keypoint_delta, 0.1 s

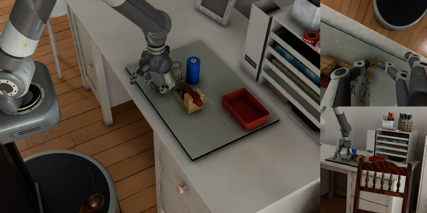R -31 999 1025, -1 100 0, -77 0 63, 19, tips 0 -23 174, 30 94 176, 0 19 177, -30 95 176. Base. Camera 1051, -1 73 68, 100 2 0

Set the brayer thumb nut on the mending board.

R500514500489500509511500491t500529486i500500500m500457476r500500500 B500500500
